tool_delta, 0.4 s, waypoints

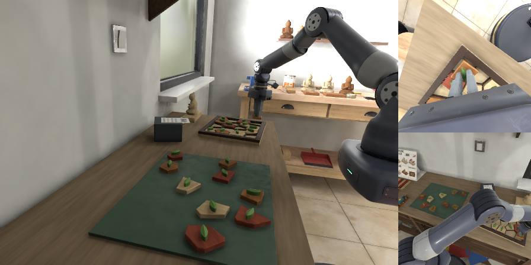R 303 270 1208, 0 100 -1, 60 -1 -80, 12. Base. Camera 344, 2 30 95, 100 -5 0

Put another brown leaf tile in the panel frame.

R503498506501501503488
